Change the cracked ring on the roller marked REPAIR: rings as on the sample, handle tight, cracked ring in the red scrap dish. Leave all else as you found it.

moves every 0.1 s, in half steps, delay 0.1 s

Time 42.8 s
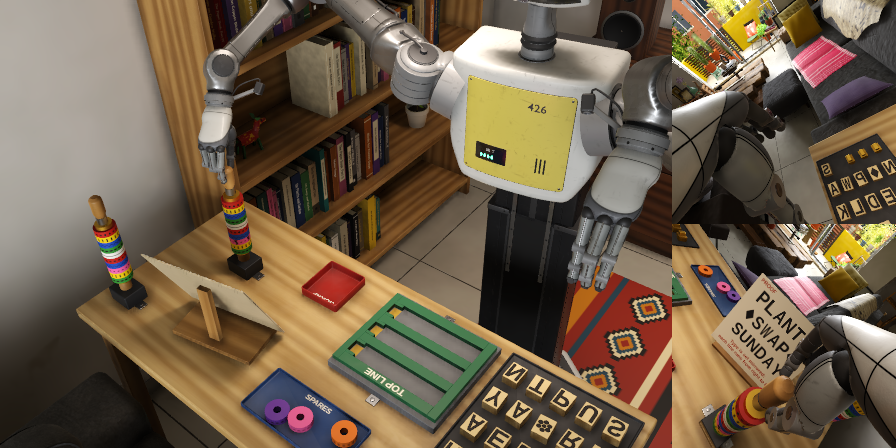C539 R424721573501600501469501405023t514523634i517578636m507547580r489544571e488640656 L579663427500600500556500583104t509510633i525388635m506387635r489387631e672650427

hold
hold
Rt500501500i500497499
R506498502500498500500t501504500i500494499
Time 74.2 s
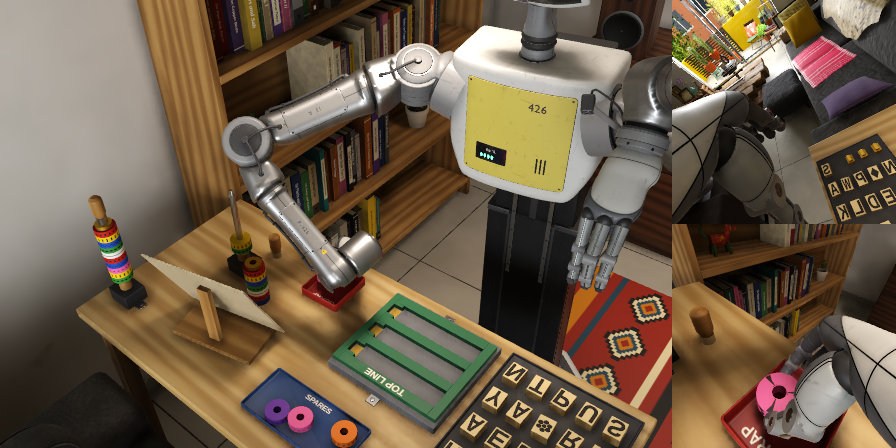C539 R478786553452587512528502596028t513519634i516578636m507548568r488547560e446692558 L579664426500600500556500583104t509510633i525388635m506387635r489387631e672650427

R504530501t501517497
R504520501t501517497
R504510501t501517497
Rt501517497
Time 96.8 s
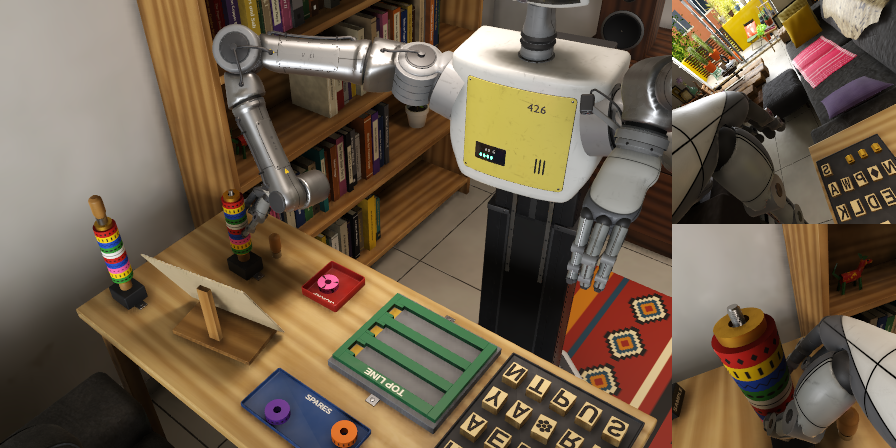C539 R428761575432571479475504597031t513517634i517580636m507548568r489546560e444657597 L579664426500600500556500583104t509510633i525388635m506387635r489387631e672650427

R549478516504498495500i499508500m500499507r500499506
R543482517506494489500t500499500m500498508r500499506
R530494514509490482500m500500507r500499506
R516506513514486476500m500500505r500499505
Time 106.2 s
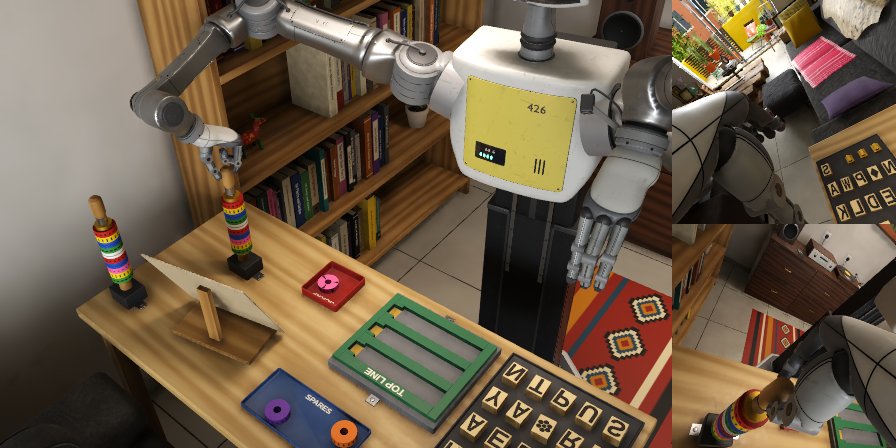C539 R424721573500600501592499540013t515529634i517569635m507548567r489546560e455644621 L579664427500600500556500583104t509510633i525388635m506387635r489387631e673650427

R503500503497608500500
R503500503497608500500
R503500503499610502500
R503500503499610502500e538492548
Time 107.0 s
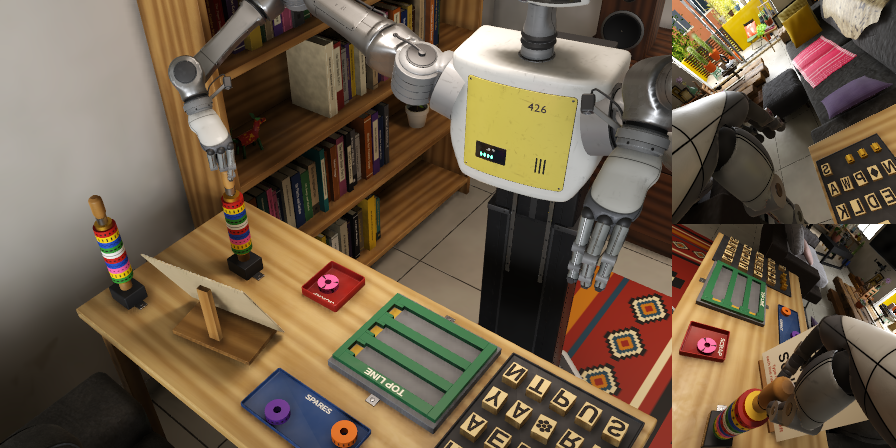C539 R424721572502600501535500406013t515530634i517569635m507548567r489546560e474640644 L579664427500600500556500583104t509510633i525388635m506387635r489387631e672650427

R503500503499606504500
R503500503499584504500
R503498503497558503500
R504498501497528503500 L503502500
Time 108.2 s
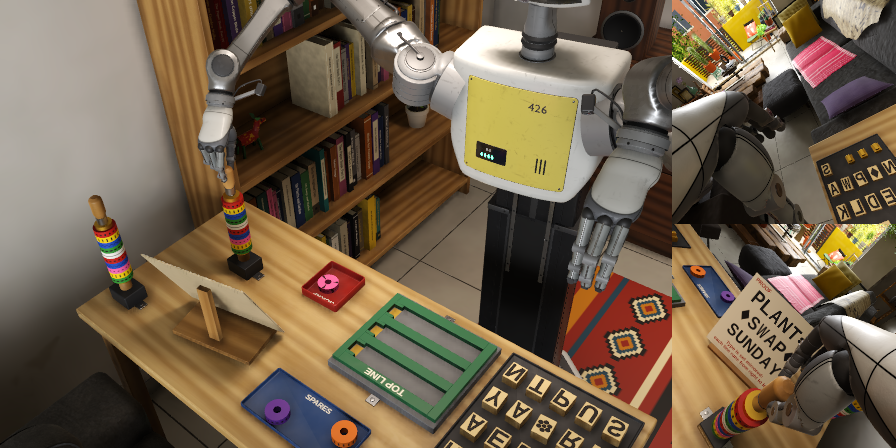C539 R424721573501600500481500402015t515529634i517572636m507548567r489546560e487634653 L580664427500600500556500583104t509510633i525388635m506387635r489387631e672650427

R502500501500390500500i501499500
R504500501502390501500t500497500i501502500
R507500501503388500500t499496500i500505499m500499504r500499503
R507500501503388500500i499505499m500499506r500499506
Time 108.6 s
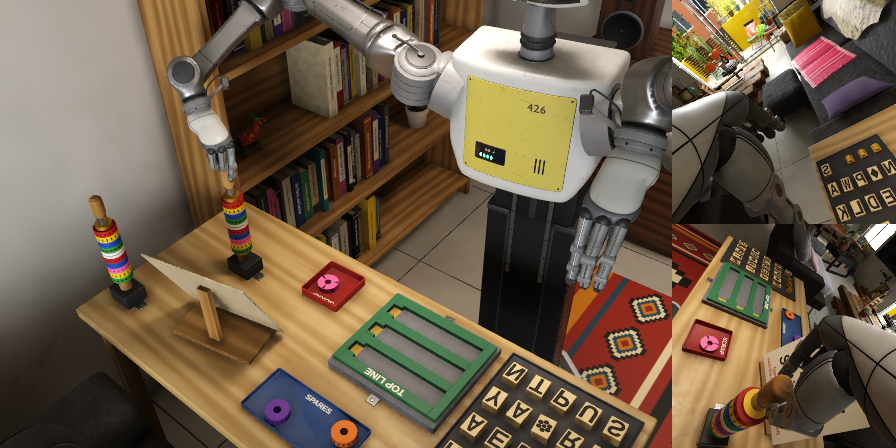C539 R424721573499600499558500419019t515526634i518574636m507548568r489546560e474640644 L579664426500600500556500583104t509510633i525388635m506387635r489387631e672650427

R504500501501388498500i499503500m500500506r500499506
R504502501503388500500m499500507r500499506
R504502501504390501500m499500506r500499505
R504500501504390501500m500499505r500499504e447514416
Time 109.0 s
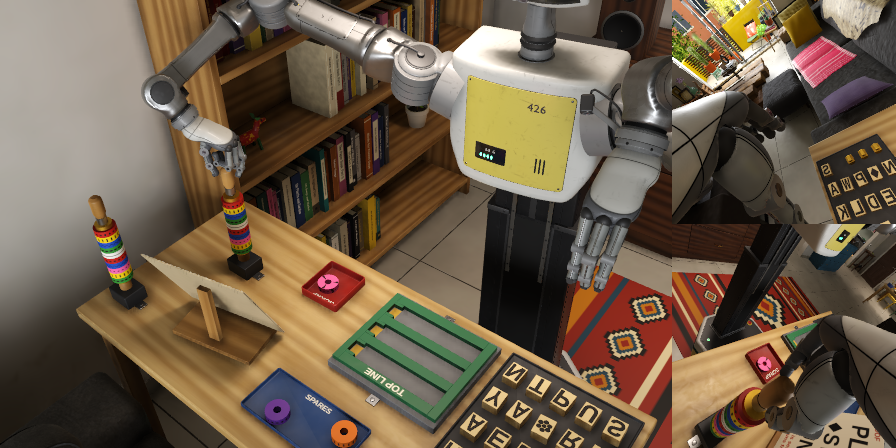C539 R424721573500600499599500488023t514524634i517578635m507547576r489545568e460643630 L579664427500600500556500583104t509510633i525388635m506387635r489387631e672650427

R504500501503388500500m500500502r500499502
R504498501503388500500m500500501
R504502501504388501500
R504500501503388503500
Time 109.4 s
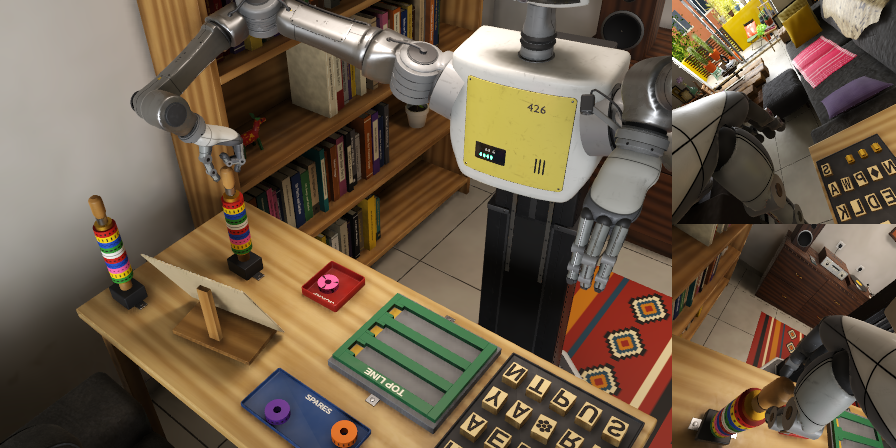C539 R424721573500600499582500557023t514524634i517578635m507547580r489544571e455644621 L579664426500600500556500583104t509510633i525388635m506387635r489387631e673650427

R504500501503388503500
R504500501502388501500
R503500500502388501500
R503500500500390503500
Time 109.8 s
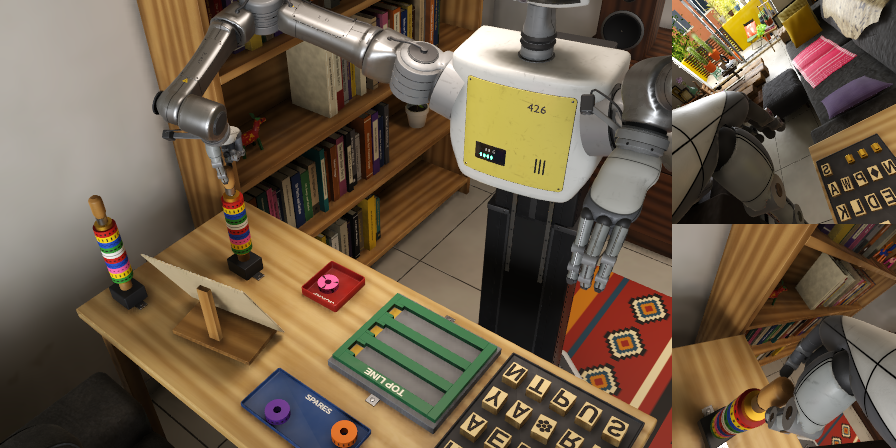C539 R424721573500600500513500599023t514524634i517578635m507547580r489543571e456642622 L579664426501600500556500583104t509510633i525388635m506387635r489387631e672650427

R503500500500390503500
R504500501499388502500
R504500501499388502500e547504563
R504498501499388502500
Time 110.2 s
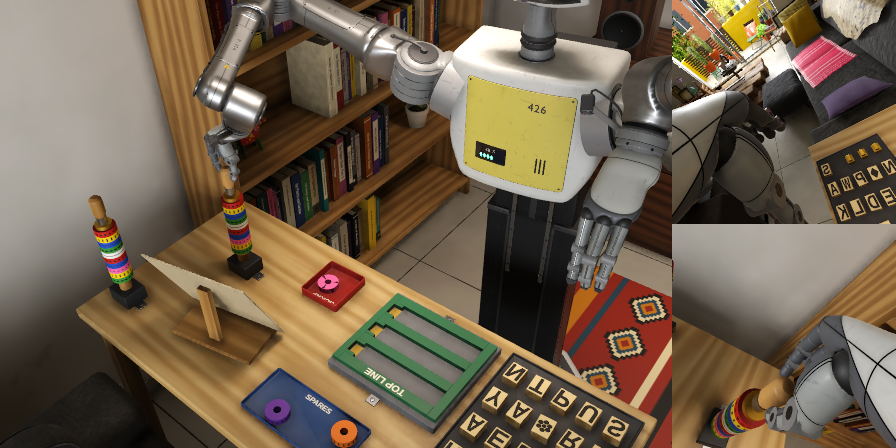C539 R424721573501600500428500569023t514524634i517578635m507547580r489543571e464640633 L579664426500600500556500583104t509510633i525388635m506387635r489387631e672650427

R504498501499390502500
R505500504499400502500e562506560
R504498501496414502500
R503498500496448502500
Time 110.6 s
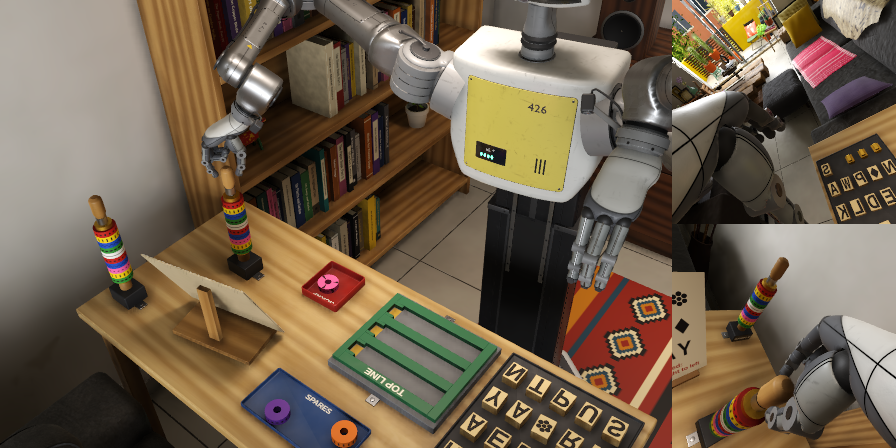C539 R424721573501600501400501507023t514524634i517578635m507547580r489543571e480642651 L579664427500600500556500583104t509510633i525388635m506387635r489387631e672650427

hold
R503500500497498500500
hold
Rt500501500i499499500
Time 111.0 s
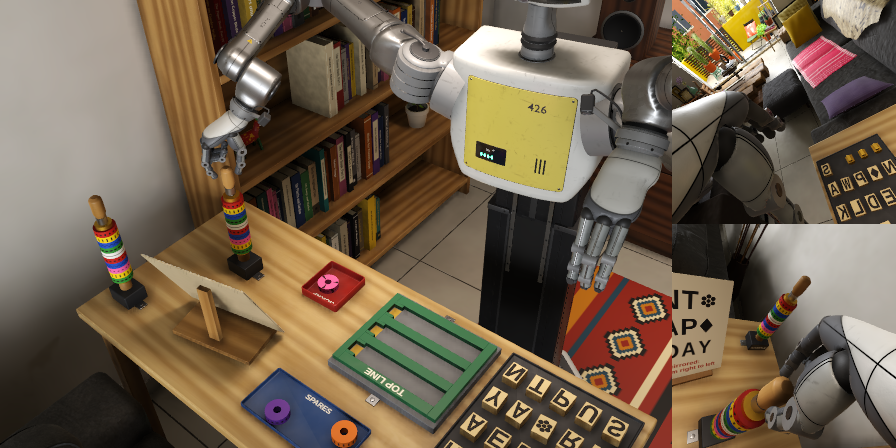C539 R424721573500600500401500483023t514524634i517578635m507547580r489543571e486642655 L579664426500600500556500583104t509510633i525388635m506387635r489387631e672650427

Rt501504500i500495500
R504500501500504500500t501508500i500492500
Rt501505501i500495500
R504500501500504500500t500499500i500495500
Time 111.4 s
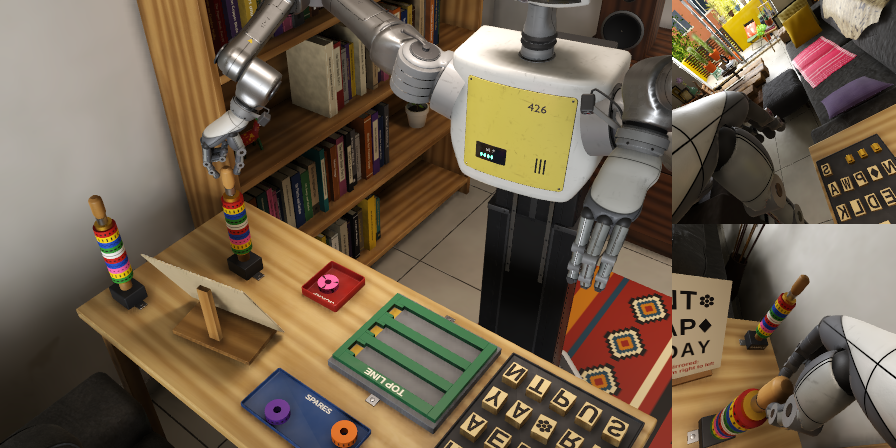C539 R424721573500600500401500485015t515528634i517572636m507547580r489543571e486642655 L579664427500600500556500583104t509510633i525388635m506387635r489387631e672650427

R504500501500506500500t500502499i500496499
R504502501500508500500t501509497i501490497m500500498r500500498
R504500501500520500500t501516496i502485495m500500496r500500497
R504500501500536500500t501516496i502484495r500500497
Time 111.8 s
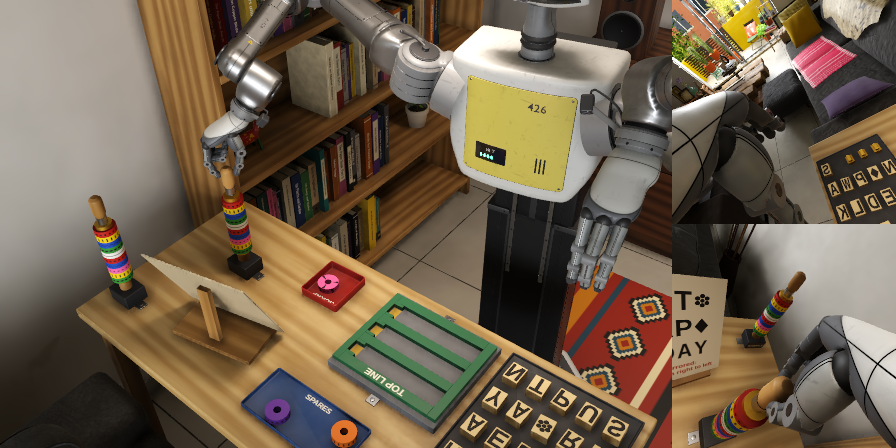C539 R424721573500600500400500491013t515529634i517570635m507547578r489543570e485642654 L579664427500600500556500583104t509510633i525388635m506387635r489387631e672650427

R504500501500566500500t501516496m500500497r500500497
R504500501500594500500t501515496m500500497r500500497
R503500500500608500500t501515496m500500497r500500497
R503500500503610500500t501515496m500500497r500501497
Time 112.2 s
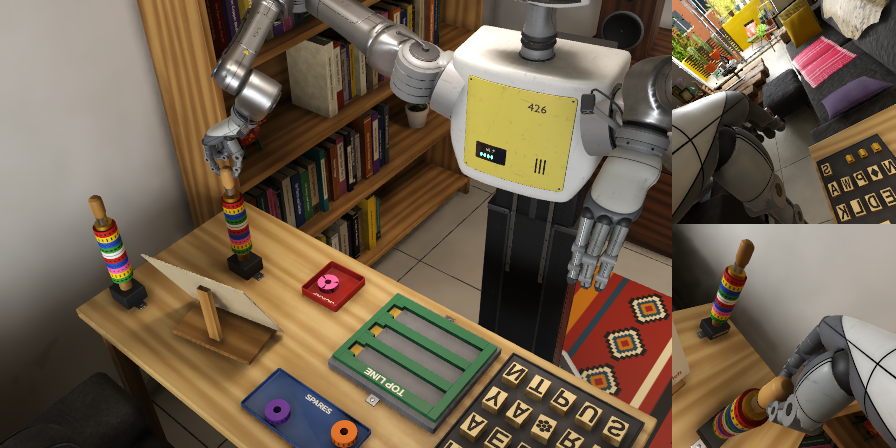C539 R424721573500600499410501544013t515530634i516570635m507547574r489544566e474641645 L579664427500600500556500583104t509510633i525388635m506387635r489387631e672650427

R504500501503610500500t501516496m500500497r500501497
R504500501503610500500t501516496m500500497r500501497
R503500503501612498500t501516496m500500497
R503500503501610498500t501516496m500501498r500501498e455508425
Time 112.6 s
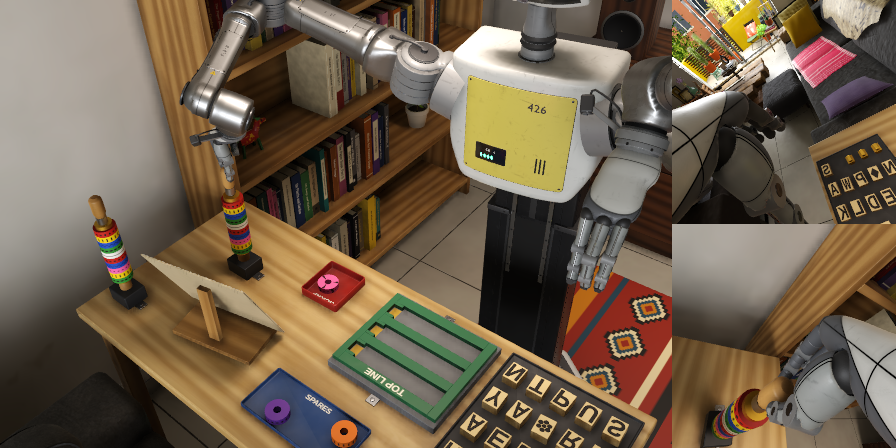C539 R424721573499600500471500596013t515529634i516569635m507547570r489545562e460641628 L579664426500600500556500583104t509510633i525388635m506387635r489387631e672650427

R504500501500610500500t501516496m500501498
R502500501500610500500t501516496m500501499r500502499
R503500503500612500500t501516496
R503500503500612500500t501516496
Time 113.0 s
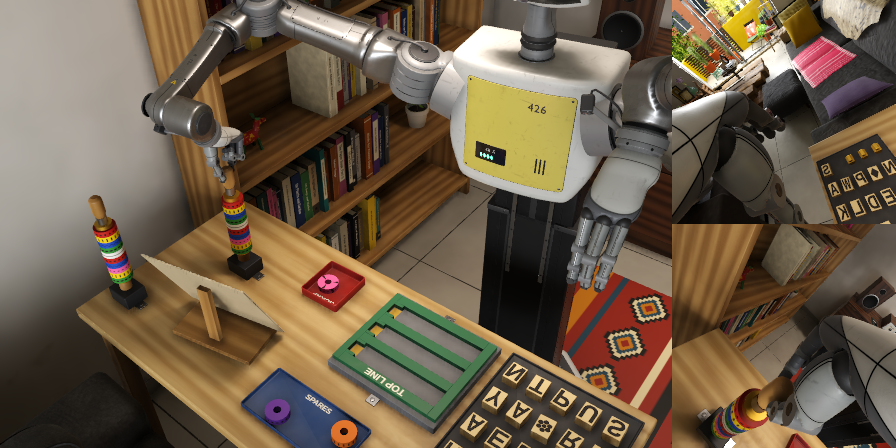C539 R424721573500600500550500586013t515529634i516569635m507548568r489546560e455643620 L579664426500600500556500583104t509510633i525388635m506387635r489387631e672650427

R503500503498610499500t501516496
R503500503498610499500t501516496
R503500503499610502500t501516496
R503500503499610502500t501516496
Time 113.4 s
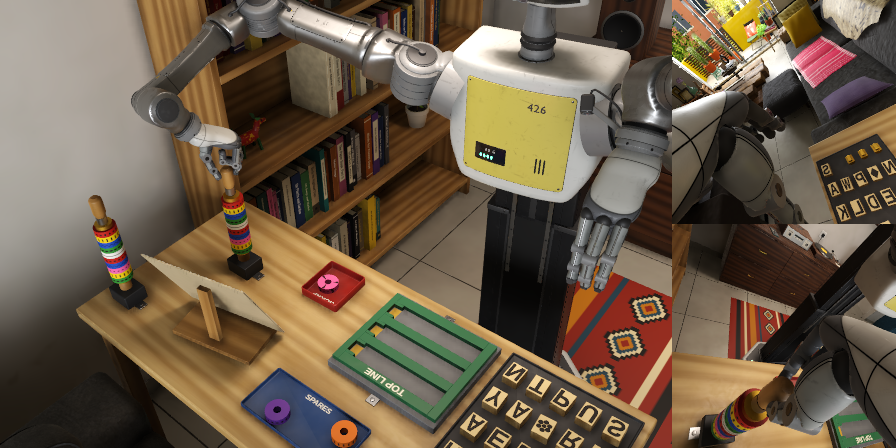C539 R424721573500600501598500522013t515529634i516569635m507548568r489547560e455644622 L579664427500600500556500583104t509510633i525388635m506387635r489387631e672650427

R503500503497610500500t500516496
R503500503497612500500t500516496
R503500503497612500500t500516496e538494548
R502500504497610500500t500516496
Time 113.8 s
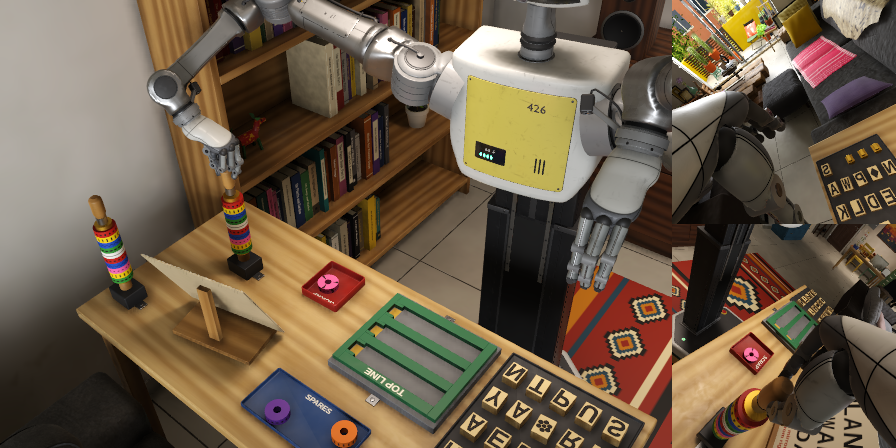C539 R424721572501600502583500444013t515529634i516569635m507548568r489547560e463642634 L579664427500600500556500583104t509510633i525388635m506387635r489387631e673650427

R503500503497612500500t500516496
R505500504499612502500t500516495
R505500504497612503500t500516495e553486540
R503500503497606503500t500516496
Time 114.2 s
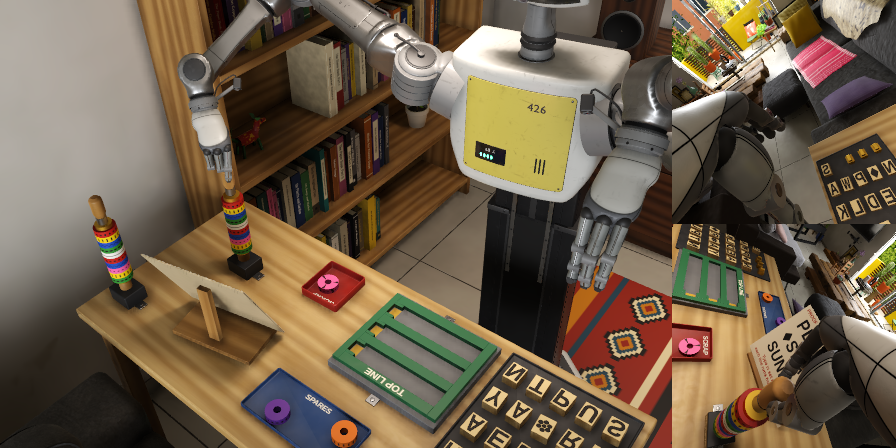C539 R424722572501600501515501401013t515530634i516569635m507548568r489547560e478639647 L579664427500600500556500583104t509510633i525388635m506387635r489387631e672650427

R505500504497586503500t500516496
R505500504499560502500t500516496
R504498501497532500500t500515496
Rt500515496
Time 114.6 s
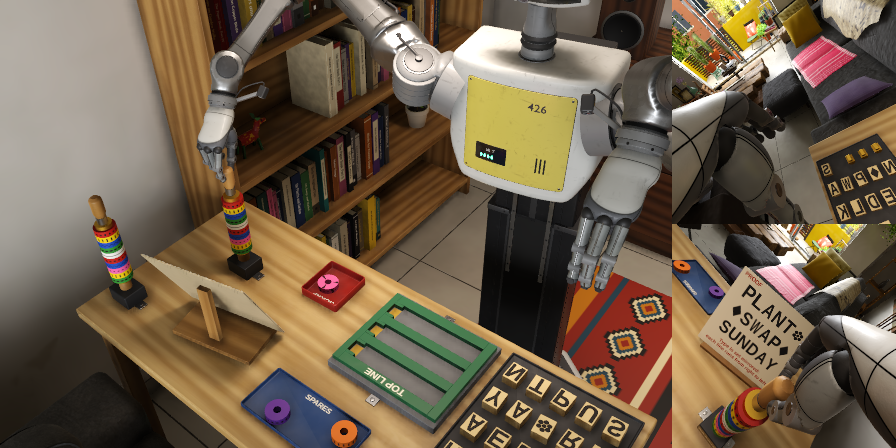C539 R424722572501600500460501408013t515530634i516570635m507548568r489547560e488632652 L579664426500600500556500583104t509510633i525388635m506387635r489387631e672650427

Rt500516496
Rt500516496
Rt500512497i502488497
R504500501500498503500t500504499i501496499
R504500501502490501500t500499500i500501500
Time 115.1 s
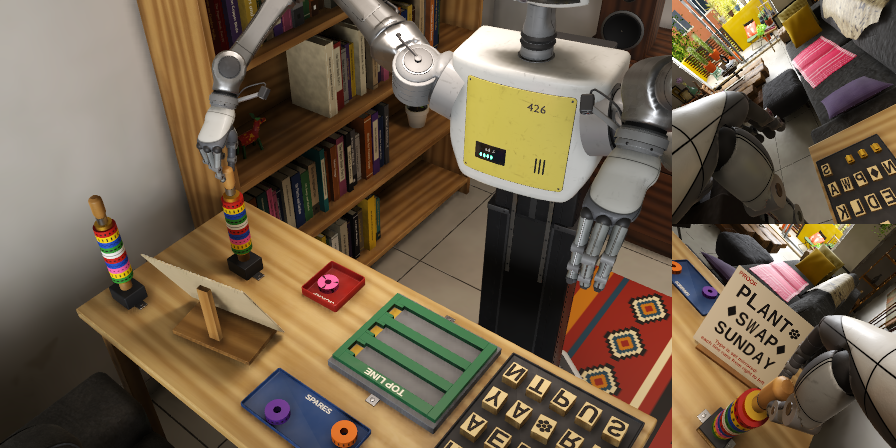C539 R424721572501600499459500409013t515530634i516570635m507548568r489547560e489631652 L579664427500600500556500583104t509510633i525388635m506387635r489387631e672650427

R505500504500456500500
R503502503500418500500t500499500
R502502501500396500500i500500499e417550459
R502500501500390500500t499497500i500502500
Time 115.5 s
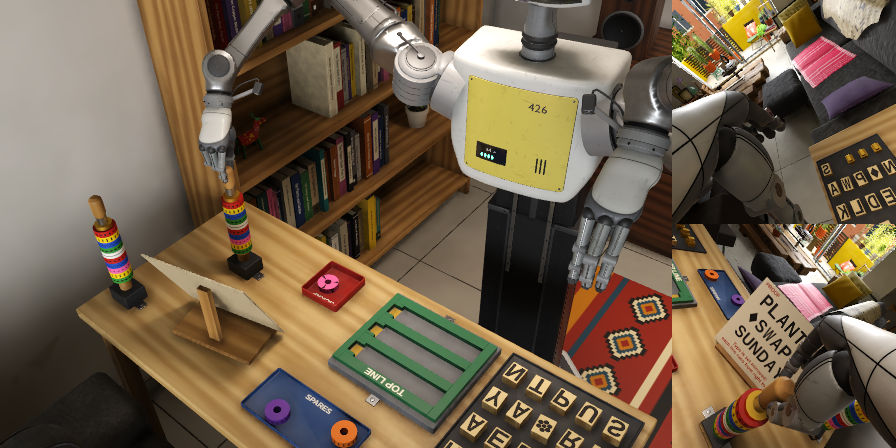C539 R424722573500600500490500401016t515528634i516572635m507548568r489547560e485636652 L580664427500600500556500583104t509510633i525388635m506387635r489387631e672650427

R502498501500388500500t499496500i500505500m500499504r500499503
R504500501500388500500m500498507r500497506
R504500501503390500500m500498508r500497507
R504500501503390500500m500500507r500498507
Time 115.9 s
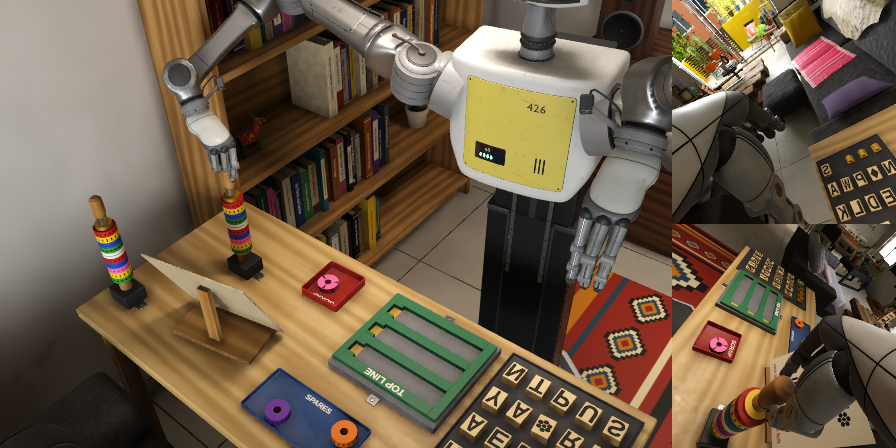C539 R424722573500600499558499419020t514525634i516576635m507547570r489546562e470641641 L579664427500600500556500583104t509510633i525388635m506387635r489387631e672650427

R504500501503388500500m500501505
R503500500503388500500m500500502r500500503
R503500500503388500500m500500502
R504502501504388501500e459506426
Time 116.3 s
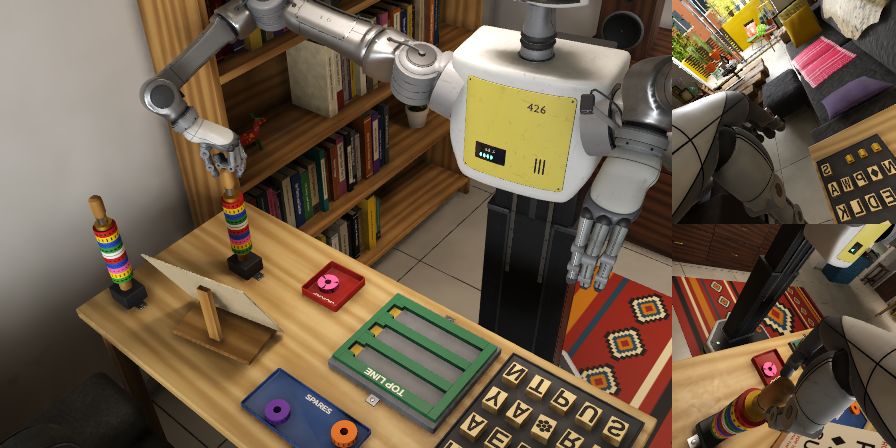C539 R424721573500600499599500488022t514524634i516578635m507547579r489543570e458644627 L579664427500600500556500583104t509510633i525388635m506387635r489387631e672650427

R504500501503388503500
R502498501502390501500
R503500503502390501500
R504500501502388501500
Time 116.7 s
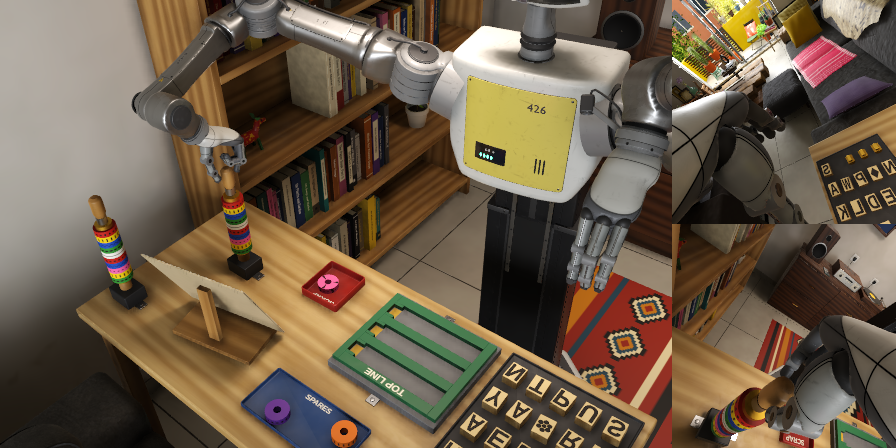C539 R424721573500600499575501566022t514524634i516578635m507547580r489543571e455643620 L579664426501600500556500583104t509510633i525388635m506387635r489387631e672650427

R503500500502388501500
R502500501502388501500
R502500501500388503500
R503500500500388503500
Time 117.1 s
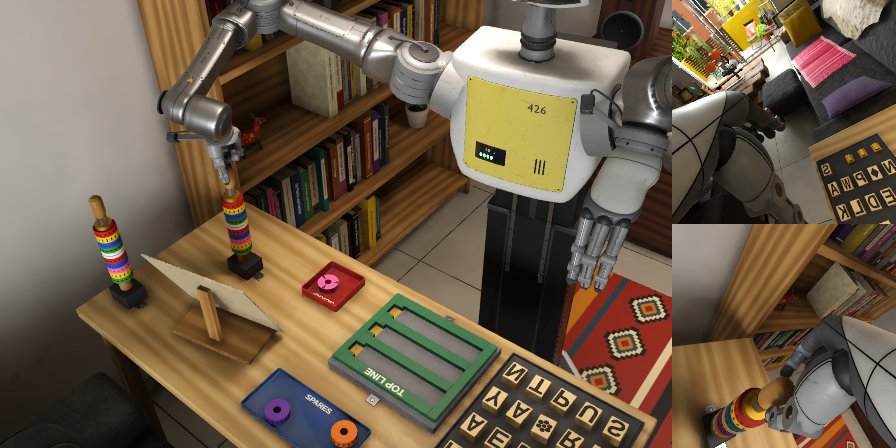C539 R424722573501600500492500600022t514524634i516578635m507547580r489543571e457642624 L579664426501600500556500583104t509510633i525388635m506387635r489387631e672650427

R504500501500390503500
R504498501499390502500e547500563
R504498501499388502500
R504500501499390502500e565510573
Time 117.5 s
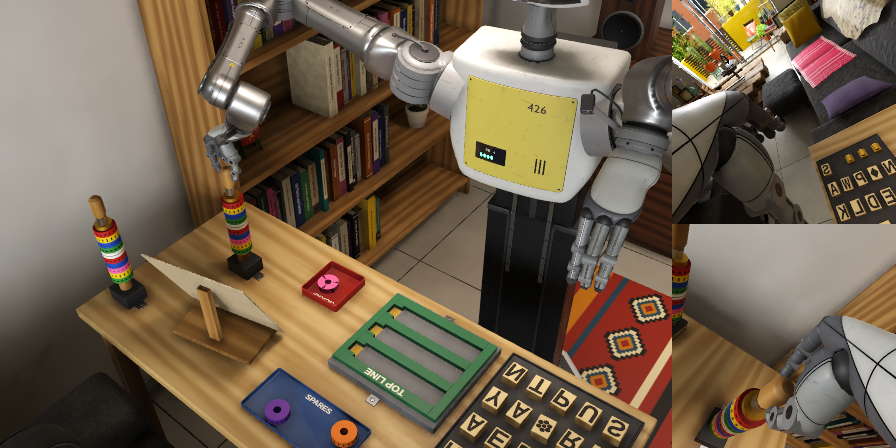C539 R424722573501600500421500561022t514524634i516578635m507547580r489543571e467641638 L579664426500600500556500583104t509510633i525388635m506387635r489387631e672650427

R504500501499400502500
R503498500496414502500
R502498501496448502500
R502498501496482502500
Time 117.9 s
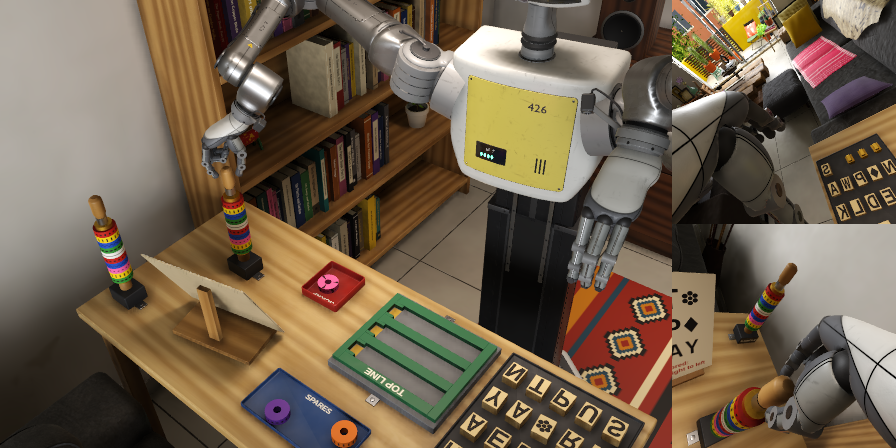C539 R424722573500600501400500492022t514524634i516578635m507547580r489543571e483642653 L579664427500600500556500583104t509510633i525388635m506387635r489387631e672650427

R503500500497496500500
R504500501
hold
hold
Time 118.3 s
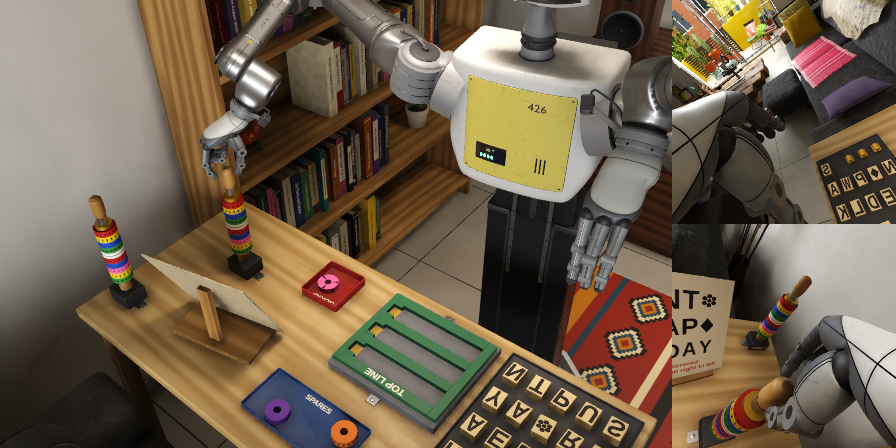C539 R424722572500600500401500483022t514524634i516578635m507547580r489543571e486642655 L579664426500600500556500583104t509510633i525388635m506387635r489387631e672650427

hold
hold
R504500501
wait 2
R504500501500502500500t500501500e474506484
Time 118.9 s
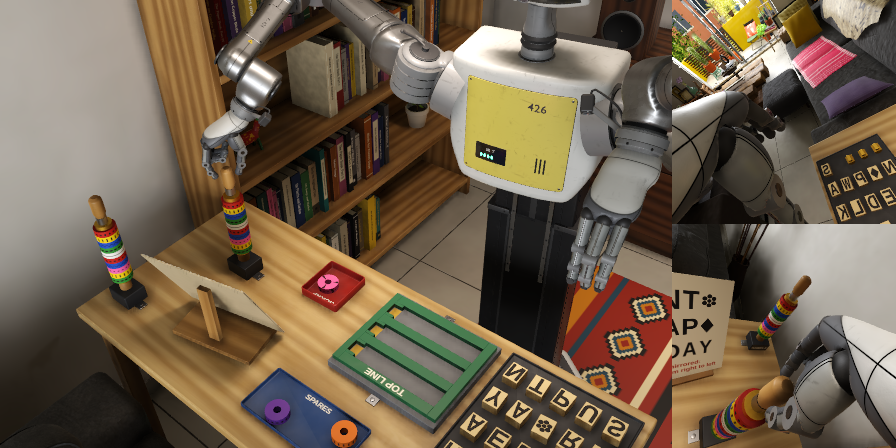C539 R424721573500600500401500483022t514524634i516578635m507547580r489543571e486642655 L579664427500600500556500583104t509510633i525388635m506387635r489387631e672650427

R504500501500504500500t501505500i500496500
R504498501500504500500i500492500
R504500501500506500500i500491500
Rt500503500i500496500
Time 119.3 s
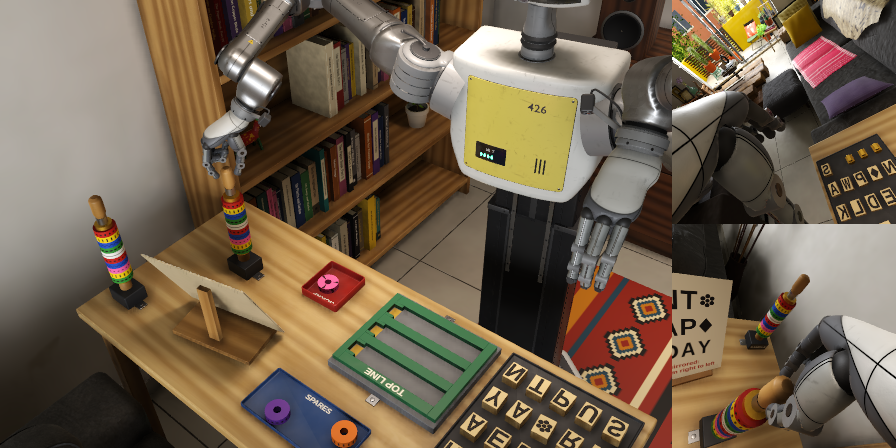C539 R424721573500600500401500485018t515527634i516575635m507547580r489543571e486643655 L579664427500600500556500583104t509510633i525388635m506387635r489387631e672650427

R504500501500506500500t500503500i500501500
R504500501500520500500t500502499i501496499
R503500503500538500500t500507498i501489497m500500498r500500498
R503500500500566500500t501513496i502482495m500500496r500500497
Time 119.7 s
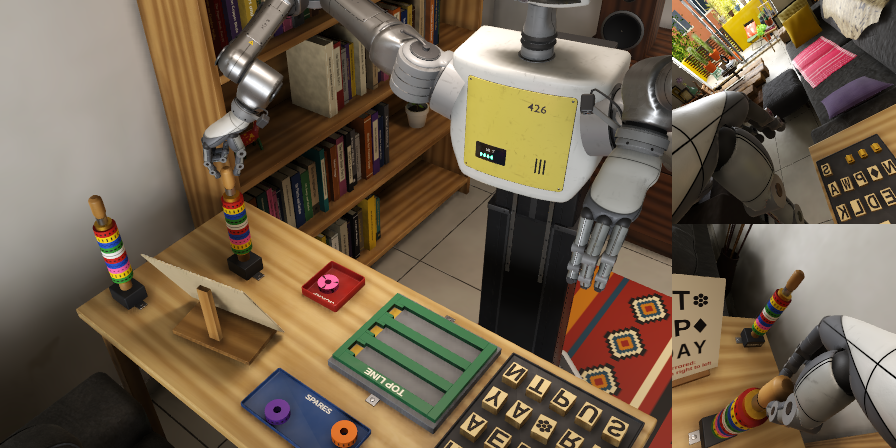C539 R424721573500600499400500494014t515530634i516573636m507547580r489543571e484643654 L579664427500600500556500583104t509510633i525388635m506387635r489387631e672650427

R503500500500594500500t501515496i502482495r500500497
R503500500501608498500t501515496i503483495m500500496r500500497
R506500499503610500500t501516496m500500497r500500497
R506500499503610500500t501516496m500500497r500500497
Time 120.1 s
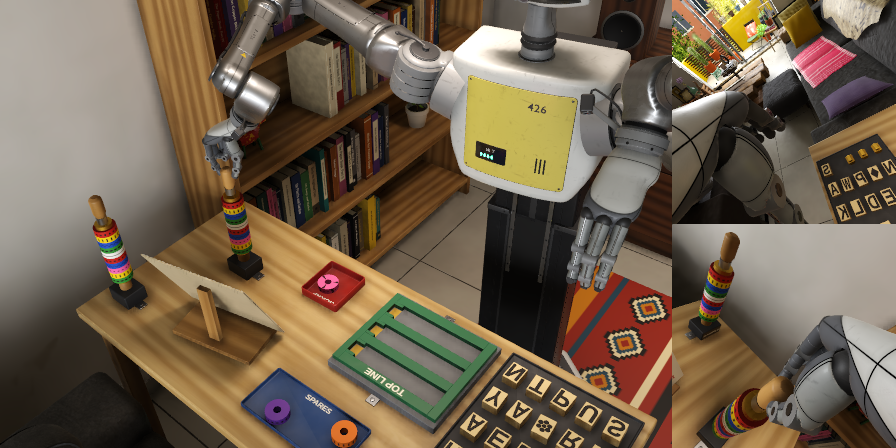C539 R424721573500600498415501553013t515529634i516569635m507547576r489544567e470641641 L579664427500600500556500583104t509510633i525388635m506387635r489387631e672650427

R503500500503610500500t501516495i502485495m500500497r500500497
R503500500501610498500t501516495m500500497r500501497
R504500501501610498500t501517496m500500497r500501497e455508422
R504500501500610500500t501516496m500500497
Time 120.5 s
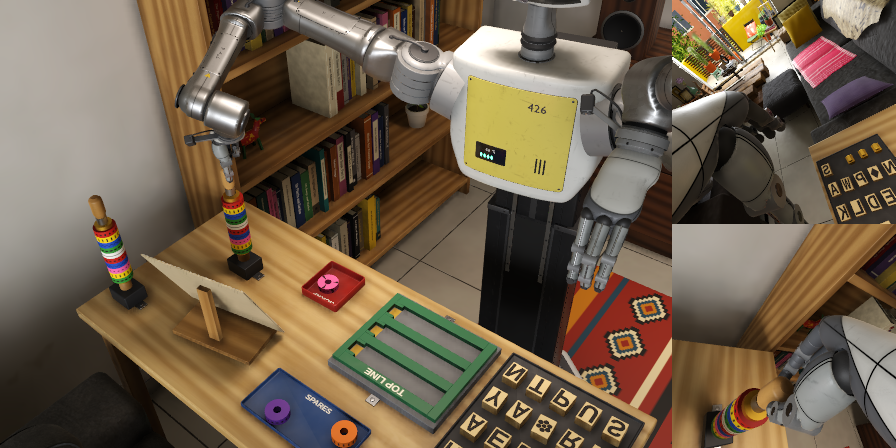C539 R424721573500600500481500598013t515529634i517569635m507547572r489544563e458642625 L579664426500600500556500583104t509510633i525388635m506387635r489387631e672650427

R503500500500610500500t501516496m500501497r500501498
R503500503500612500500t501516496
R503500503500610500500t501516496m500501499r499502499
R503500503498610499500t501516496
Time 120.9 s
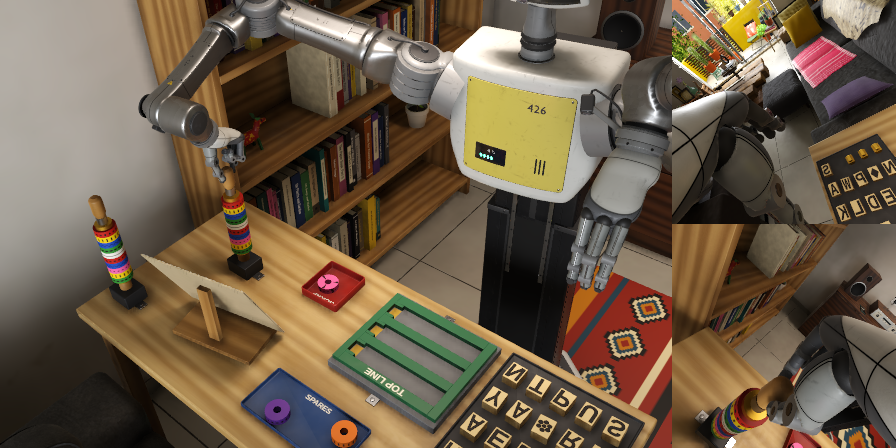C539 R424721573499600501559500581013t515529634i516569635m507548568r489545561e454643619 L579664426500600500556500583104t509510633i525388635m506387635r489387631e672650427

R503500503498610499500t501516496
R503500503499612502500t501516496
R505500504499612502500t501517496
R505500504497610500500t501516496
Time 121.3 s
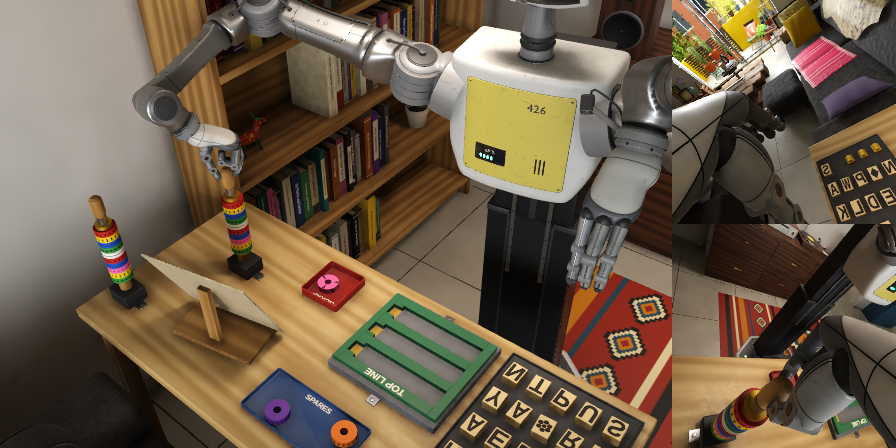C539 R424722572500600501599500512013t515529634i516569635m507548568r488547560e457644625 L579664426500600500556500583104t509510633i525388635m506387635r489387631e672650427

R505500504497610500500t501517495
R505500504497610500500t502517495i502486496
R505500504497612500500t502517495e544494551
R505500504497612500500t502517495
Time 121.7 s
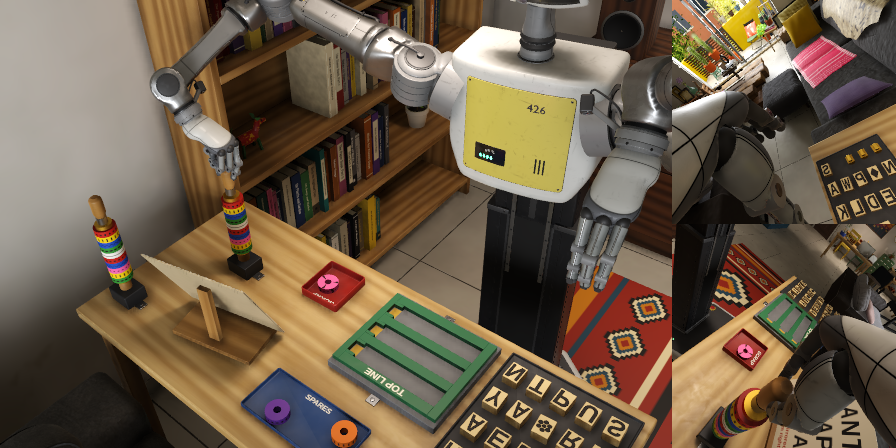C539 R424722572500600501583501444013t515529634i516569635m507548568r488547560e466641637 L579664427500600500556500583104t509510633i525388635m506387635r489387631e672650427

R506500505497610500500t502517496
R506500505499612502500t502517496e551484539
R506500502499608502500t502516496i503485496e544480528
R506500502496586502500t502516495
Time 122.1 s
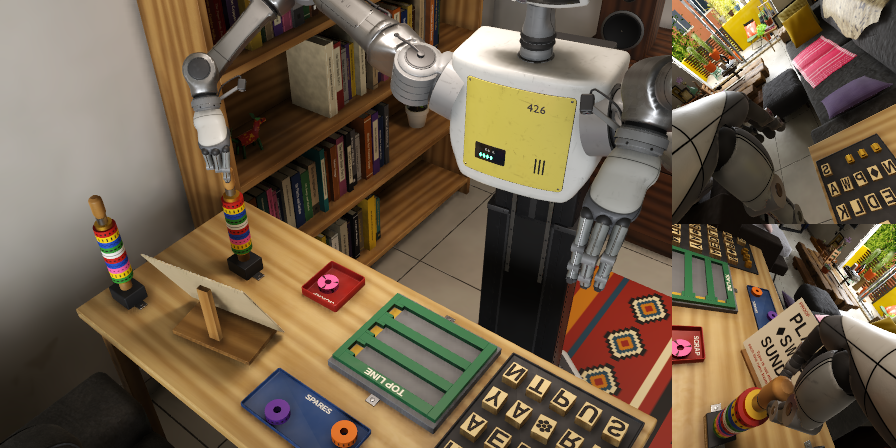C539 R424722572501600501515501401013t515530634i516570635m507548568r488547560e482638650 L579664427501600500556500583104t509510633i525388635m506387635r489387631e672650427

R506500502496560502500t502516495
R507500501499532502500t502515496i502484495
Rt502515496i502483495
hold
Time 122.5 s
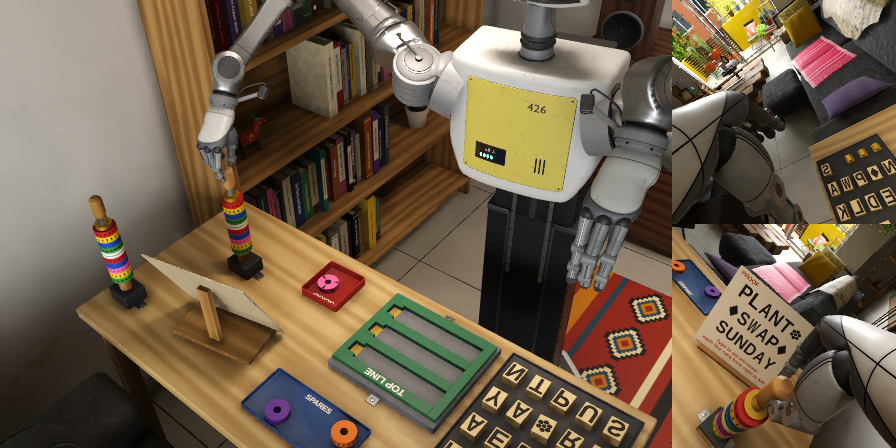C539 R424722573501600500459500409013t515530634i517570635m507548568r488547560e489632653 L579664427501600500556500583104t509510633i525388635m506387635r489387631e672650427

hold
R504500501
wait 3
R507500501500498500500t502513496i502486496
R507500501500490500500t501506499i501494499
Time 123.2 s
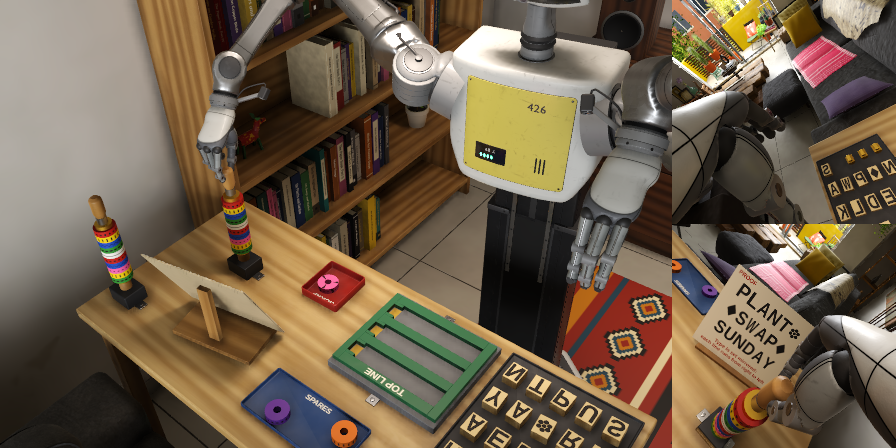C539 R424722573501600500459500409013t515530634i517570635m507548568r488547560e489632653 L579664427500600500556500583104t509510633i525388635m506387635r489387631e672650427

R507500501500456500500t500499500i501500500
R507500501500418500500i500501500
R504500501500396500500t500499500
R502502501500390500500t500499500i500501500
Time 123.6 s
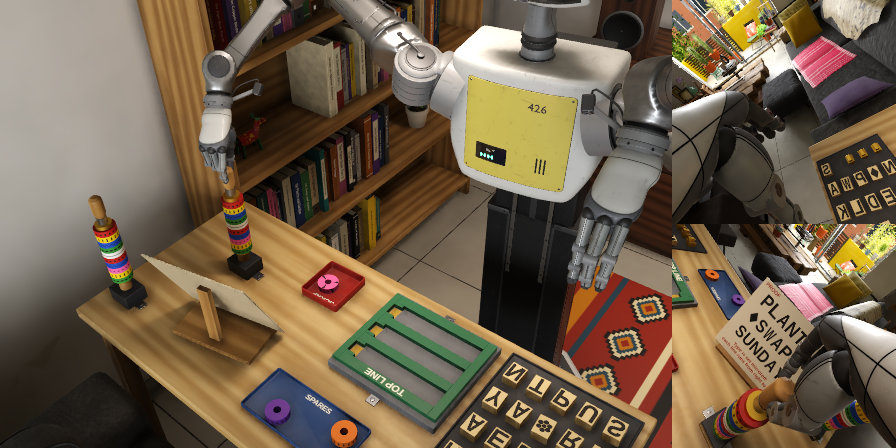C539 R425722572501600500490500401015t515529634i517572636m507548568r488547560e485637652 L580664427500600500556500583104t509510633i525388635m506387635r489387631e672650427

R500502500500388500500t499498500i500502500
R503500500500390500500t499495500i500505500m500499502r500499502
R504500501502390501500m500499506r501498506
R504500501502388501500t500498500i500503500m500498508r501497507
